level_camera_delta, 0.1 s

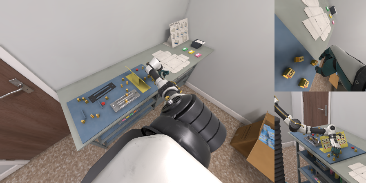R 252 639 655, 23 94 -25, 72 1 70, 14, tips 15 26 124, 15 68 126, 6 43 73, -10 40 66, -21 39 59. Base. Head -46 53. Camera 1548, 0 80 60, 100 0 0

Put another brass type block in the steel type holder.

R501501501500500500501t500499500i500500500m500500500l501500500 B500500500
